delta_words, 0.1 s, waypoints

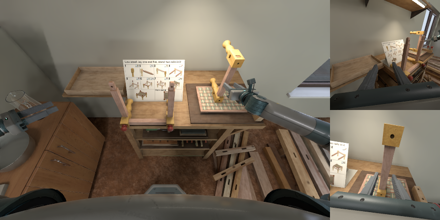R 388 551 575, 0 42 91, 100 0 1, 50. L -558 521 391, 61 24 75, 79 -16 -59, 54. Base. Head 0 54. Camera 794, 0 81 58, 100 0 0

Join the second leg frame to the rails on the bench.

R right 1 down 2 away 4 tipaway 0 L near 1 tipaway 0 E498498
